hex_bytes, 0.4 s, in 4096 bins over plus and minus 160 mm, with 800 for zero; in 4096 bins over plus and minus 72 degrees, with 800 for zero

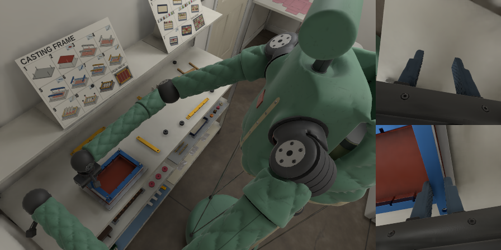R -313 1125 515, 0 100 0, -56 0 -83, 19. L -409 1092 332, 0 100 0, -90 0 43, 46. Base. Camera 2027, 9 78 62, 99 -12 0

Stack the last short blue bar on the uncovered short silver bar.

8078078E9800800800FF0800800800800800800958800800800
